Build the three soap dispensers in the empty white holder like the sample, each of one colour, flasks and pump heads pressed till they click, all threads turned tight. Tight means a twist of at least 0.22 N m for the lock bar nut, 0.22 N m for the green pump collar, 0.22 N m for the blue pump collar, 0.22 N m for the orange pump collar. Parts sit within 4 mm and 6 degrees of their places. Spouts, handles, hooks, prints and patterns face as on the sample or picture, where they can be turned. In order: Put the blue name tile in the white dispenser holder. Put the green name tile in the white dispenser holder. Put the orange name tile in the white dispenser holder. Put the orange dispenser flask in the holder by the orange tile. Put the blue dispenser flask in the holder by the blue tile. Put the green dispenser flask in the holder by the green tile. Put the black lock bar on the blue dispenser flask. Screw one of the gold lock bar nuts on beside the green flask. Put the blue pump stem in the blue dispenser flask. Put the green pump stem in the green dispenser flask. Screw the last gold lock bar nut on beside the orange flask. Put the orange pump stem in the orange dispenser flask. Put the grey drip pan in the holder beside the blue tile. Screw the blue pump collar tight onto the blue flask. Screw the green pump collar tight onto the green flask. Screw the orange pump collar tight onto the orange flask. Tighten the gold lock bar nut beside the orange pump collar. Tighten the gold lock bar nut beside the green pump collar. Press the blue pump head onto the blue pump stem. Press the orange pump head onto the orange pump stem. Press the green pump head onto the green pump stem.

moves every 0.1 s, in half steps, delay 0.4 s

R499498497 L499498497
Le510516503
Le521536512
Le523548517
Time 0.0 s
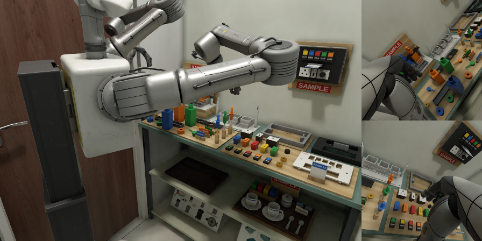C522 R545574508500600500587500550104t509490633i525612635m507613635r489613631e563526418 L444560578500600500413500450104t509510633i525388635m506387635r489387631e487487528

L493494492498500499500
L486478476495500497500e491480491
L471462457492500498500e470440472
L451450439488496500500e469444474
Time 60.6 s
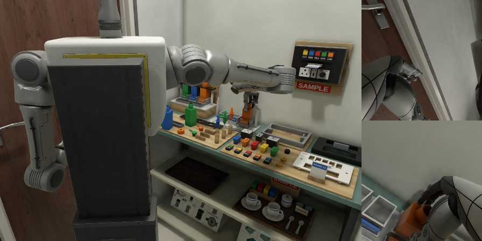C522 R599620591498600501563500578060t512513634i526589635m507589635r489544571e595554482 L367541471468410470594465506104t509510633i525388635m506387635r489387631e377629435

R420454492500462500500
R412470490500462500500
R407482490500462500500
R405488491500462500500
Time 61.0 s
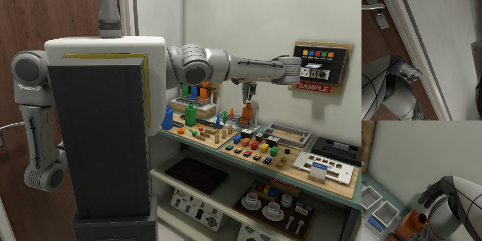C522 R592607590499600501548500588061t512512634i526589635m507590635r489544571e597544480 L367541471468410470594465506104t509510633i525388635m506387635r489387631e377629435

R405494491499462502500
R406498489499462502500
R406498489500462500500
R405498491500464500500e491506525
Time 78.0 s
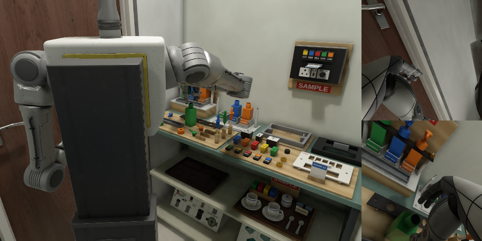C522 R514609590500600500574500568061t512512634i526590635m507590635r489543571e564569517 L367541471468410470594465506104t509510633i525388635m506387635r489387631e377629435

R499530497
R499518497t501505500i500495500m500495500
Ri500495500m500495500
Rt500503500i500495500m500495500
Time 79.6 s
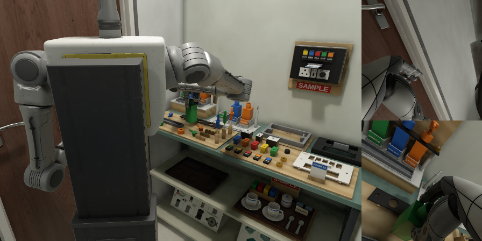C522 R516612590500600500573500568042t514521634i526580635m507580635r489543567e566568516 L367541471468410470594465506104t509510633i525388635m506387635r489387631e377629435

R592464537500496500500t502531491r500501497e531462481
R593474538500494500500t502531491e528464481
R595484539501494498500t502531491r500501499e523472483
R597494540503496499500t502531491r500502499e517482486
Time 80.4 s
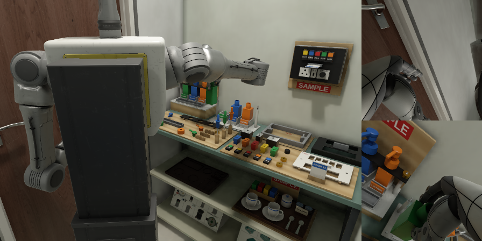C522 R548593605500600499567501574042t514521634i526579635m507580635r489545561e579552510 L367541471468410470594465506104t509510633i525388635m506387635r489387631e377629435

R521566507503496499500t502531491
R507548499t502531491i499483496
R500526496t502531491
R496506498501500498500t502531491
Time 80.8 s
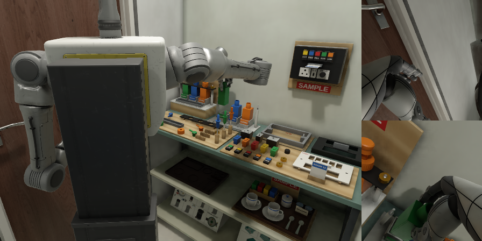C522 R568601613500600499565501576042t514521634i526579635m507580635r489547560e579554509 L367541471468410470594465506104t509510633i525388635m506387635r489387631e377629435

Rt502531491
Rt502531491
Rt502531491
Rt502531491
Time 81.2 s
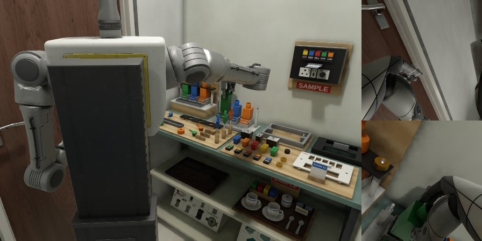C522 R570610614500600500564500577042t514521634i526579635m508580635r489547560e579557508 L367541471468410470594465506104t509510633i525388635m506387635r489387631e377629435

R497496496t502531491
Rt502531491
Rt502531491
Rt502531491
Rt502531491
Rt502531491
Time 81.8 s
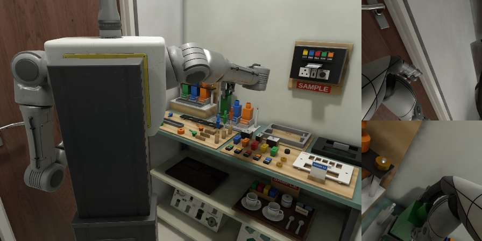C522 R570610614500600500564500577042t514521634i527579635m508580635r489547560e579557508 L367541471468410470594465506104t509510633i525388635m506387635r489387631e377629435

Rt502531491
R499498497501500503500t502531491
R501504498500500504500t502531491
R499512497t502531491
R497518496t502531491
R499520497t502531491e495504504
R499514497t502531491
R498504499t502531491
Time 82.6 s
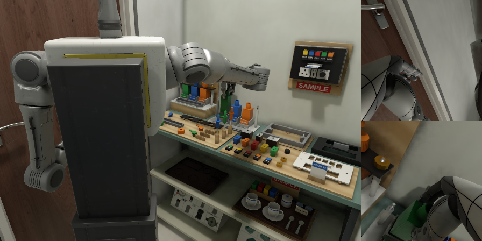C522 R570611614498600499564502577042t514521634i527579635m508580635r489547560e579558508 L367541471468410470594465506104t509510633i525388635m506387635r489387631e377629435

Rt502531491
Rt502531491
R497496496t502531491
R497502496t505545482i497476493m498477492r500499501
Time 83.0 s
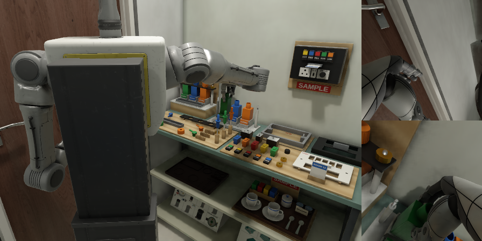C522 R570615614498600499564502577042t514521634i527579635m508580635r489547560e578559508 L367541471468410470594465506104t509510633i525388635m506387635r489387631e377629434

R499516497t507554475i496471491m498473489
R498528499t507556473i496469490m498470488
R496532498t507555473i496468490r500500499
R496530498t507555473
R499524497t507556473
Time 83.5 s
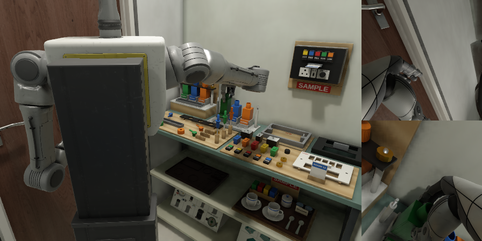C522 R570616614498600500564502577041t514522634i527579635m507580635r489547560e578559508 L367541471468410470594465506104t509510633i525388635m506387635r489387631e377629434

R499520497t507556472
R497528496t507556472
R499536497t507556472
R499542497t508556473
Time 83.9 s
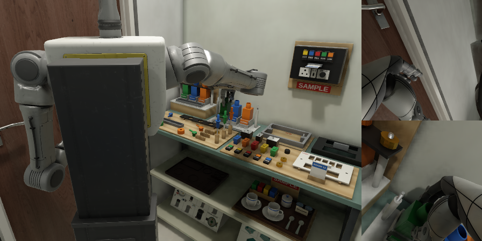C522 R570623615498600500564501577041t514522634i527579636m507579635r489546560e577563508 L367541471468410470594465506104t509510633i525388635m506387635r489387631e377629434

R497538496t508556473
R497528496t508556473
R499516497t508556473
R497506496t508556473
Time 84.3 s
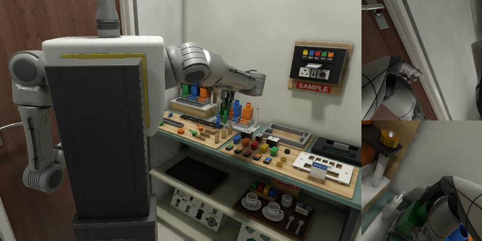C522 R570623614498600501564500577041t514521634i527578636m507579635r489546560e576564508 L367541470468410469593465506104t509510633i525388635m506387635r489387631e377629435

R497502496t508556473
R497502496t508556473
Rt508556473
R497502496t508556473
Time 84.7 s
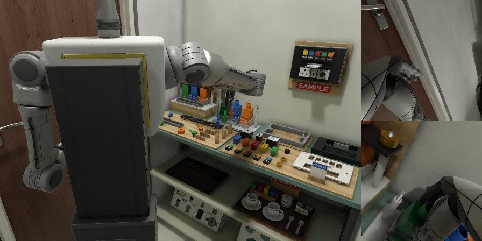C522 R570623614498600500564501577041t514521634i527578636m507579635r489546560e576564508 L367541471468410470593465506104t509510633i525388635m506387635r489387631e377629435

Rt508556473
Rt503531491i497484496m499485495
Rt500501500i500499500m500499500
Rt500499500i500501500m500501500
hold
Rt500500499i500501500
Rm500501500
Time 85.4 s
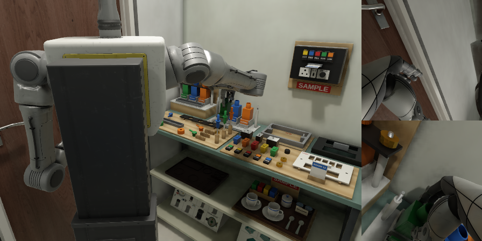C522 R570623614498600500564501577041t514521634i527578636m507579635r489546560e576564508 L367541471468410470594465506104t509510633i525388635m506387635r489387631e377629435

Rt499497500i500504500m500504500r500500501
Rt499493500i499508500m500509500r500498505
Rt499492500i499511499m500511500r500497507
Rt499496500i499506499m500507500r500497507
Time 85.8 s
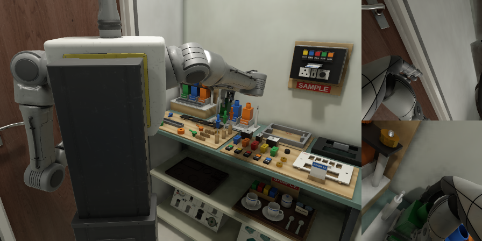C522 R570624614498600500564501577046t513519634i527581636m507581635r489546560e576564508 L367541471468410470594465506104t509510633i525388635m506387635r489387631e377629435

Ri500501500m500502500r500499506
Rt500501500i500498500m500498500r500500504
Rm500497500r500501503
hold
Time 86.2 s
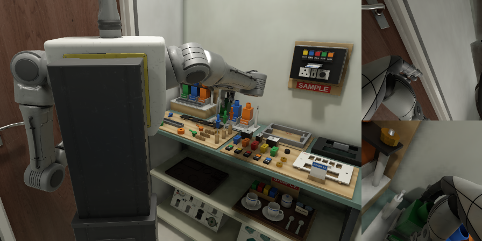C522 R570624614498600499564502577059t512513633i526588636m507589635r489544564e577564508 L367540471468410470594465506104t509510633i525388635m506387635r489387631e377629435

Rr500500501
hold
R499494497
hold
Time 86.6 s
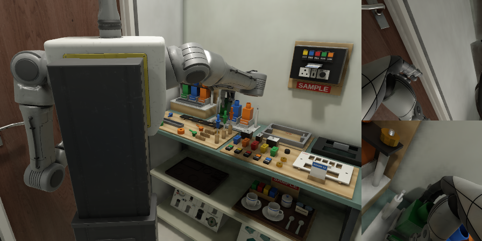C522 R570624614498600499564502577060t512512633i526589635m507589635r489544571e576564508 L367541471468410470594465506104t509510633i525388635m506387635r489387631e377629435

hold
R496496498
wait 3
Re502486505
Re506466510
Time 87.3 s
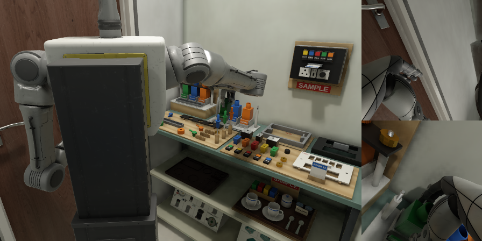C522 R570623614498600499564502577060t512512633i526589635m507589635r489543571e577564508 L367541471468410470594465506104t509510633i525388635m506387635r489387631e377629435

Re508452514
Re507450513
Re504454514
Re500454516
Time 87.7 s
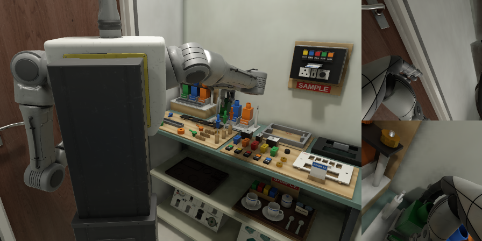C522 R570623614498600499564502577060t512512633i526589635m507589635r489543571e577562508 L367541471468410470594465506104t509510633i525388635m506387635r489387631e377629435

hold
R499496497e497484510
Re497496505
hold
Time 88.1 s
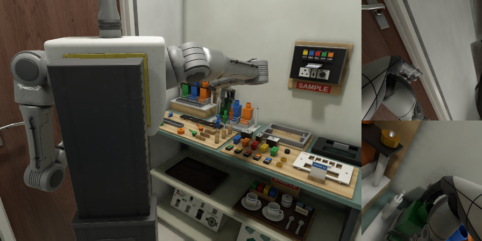C522 R570623614498600500564501577060t512512633i526589635m507589635r489543571e579552510 L367541471468410470594465506104t509510633i525388635m506387635r489387631e377629434

hold
R496480498
R496464498t500502500i500499500m500499500
R497448496t500506500i500497500m500498499
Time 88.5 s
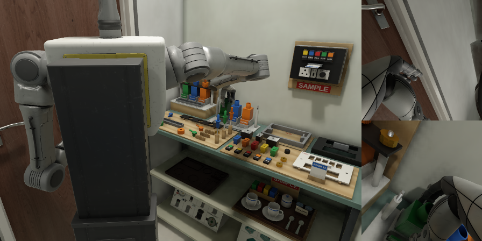C522 R570623614498600500564502577060t512512633i526589635m507589635r489543571e579547511 L367541471468410470594465506104t509510633i525388635m506387635r489387631e377629435

R492440493t500501500i500499500m500499500
R475436488
R453438481
R435456473e501476503
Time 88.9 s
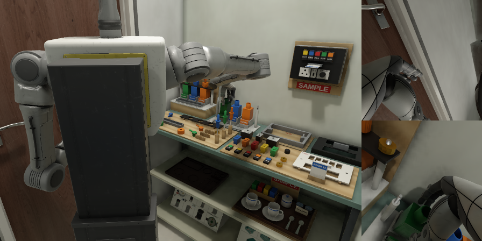C522 R570617614498600500564501577058t513514633i526588635m507588635r489543571e580544510 L367541471468410470594465506104t509510633i525388635m506387635r489387631e377629435

R416478465
R407498462499500497500
R407516462
R410534464
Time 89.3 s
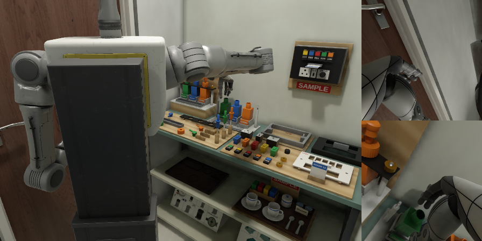C522 R563606611498600500564501577057t513514633i526588635m507588635r489543571e582540509 L367541471468410470594465506104t509510633i525388635m506387635r489387631e377629435

R417548468e477534521
R430568473500498500500e475540520
R448582478
R466588483
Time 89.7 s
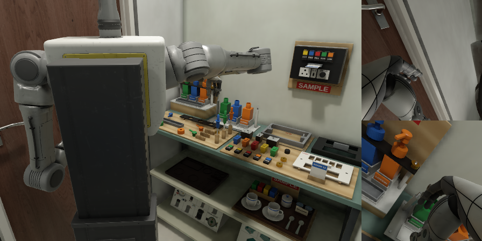C522 R544607604500600500564500577058t513514633i526588635m507588635r489543571e581540511 L367541471468410470594465506104t509510633i525388635m506387635r489387631e377629434

R478584490
R489566494
R496544495
R497520496
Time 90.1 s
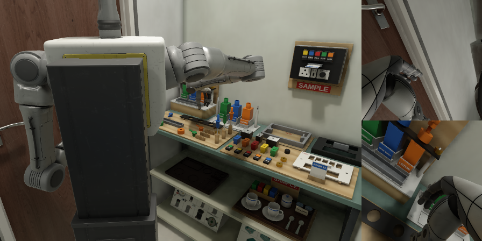C522 R531625598500600500563500578058t513514633i526588635m507588635r489543571e574552515 L367541471468410470593465506104t509510633i525388635m506387635r489387631e377629435

hold
hold
hold
hold
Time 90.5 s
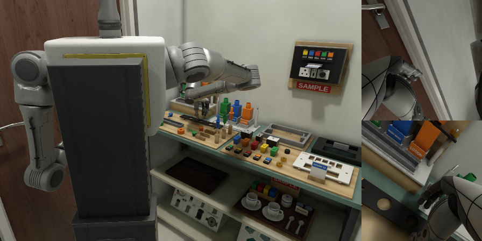C522 R529636598500600500563500578058t513514633i526588635m507588635r489543571e572559515 L367541471468410470594465506104t509510633i525388635m506387635r489387631e377629435

R500508500e494500506
R500518500501500498500
R500522500
R499524497t500502500i500498500m500498500
R499524497t501505501i500495500m500495500
R498520499
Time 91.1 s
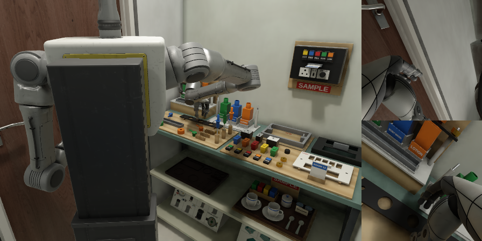C522 R529637598500600500563500578058t513514633i526588635m507588635r489543571e572559515 L367541471468410470594465506104t509510633i525388635m506387635r489387631e377629435

R498510499t501504500i500495500m500495500
Rt501504500i500496500m500495500
Rt501504500i500495500m500495500
R499498497i500496500m500495500
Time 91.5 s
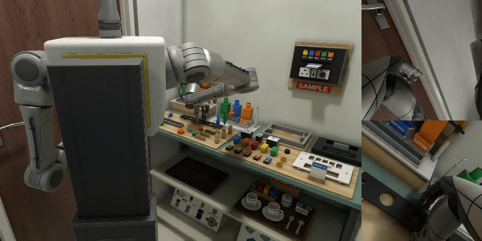C522 R530643598500600500563500578052t513517634i526585635m507585635r489543571e570563515 L367541471468410470594465506104t509510633i525388635m506387635r489387631e377629435

Rt500501500i499500500m500499500
Rt501509499i499497500m500497499r500500499
R499486497t501517497i499494499m500493498r500500497
R499466497t502522495i499490498m500490497
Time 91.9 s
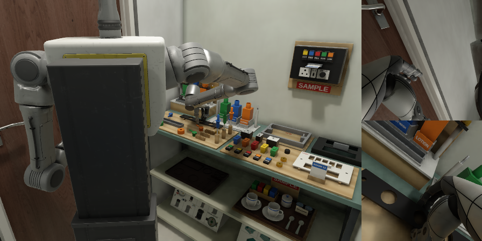C522 R530644598500600500563499578044t514520634i526580635m507580635r489543571e570563515 L367541471468410470594465506104t509510633i525388635m506387635r489387631e377629435

R503440499t501521495r500500497
R510414499t501522495i499488498m499488496r500500497e520448502
R523400499t501521495m499487496r500500497e527434497
R540400502t501521495r500500497
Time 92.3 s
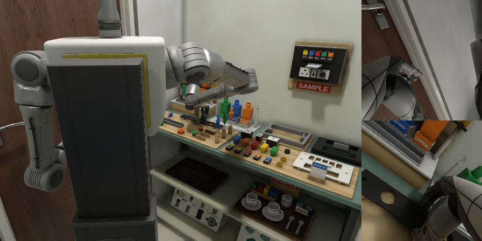C522 R530641598500600500563499578041t514522634i525579635m507579635r489543569e571562515 L367541471468410470594465506104t509510633i525388635m506387635r489387631e377629435

R560410503t501521495r500501497
R577424506t501522495m500488497r500501497
R590442506t501522495r500501497
R599458507t501522495e532460463
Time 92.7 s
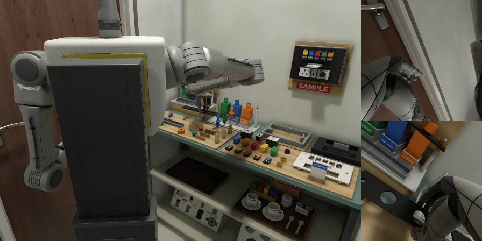C522 R535622598500600501563499578040t514522634i525579635m507579635r489543565e577549513 L367541471468410470594465506104t509510633i525388635m506387635r489387631e377629435

R603470504t501522495r500501498e526462469
R606474506t501522495
R605480505t501522495r500502499
R600488505501500498500t501522495
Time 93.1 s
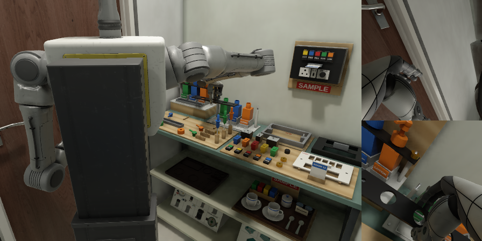C522 R551611600500600500563500578040t514522634i525579635m507579636r489545562e583542508 L367541471468410470594465506104t509510633i525388635m506387635r489387631e377629435

R580500503t501522495
R552514501t501522495
R522516501t501522495
R505508498t501522495
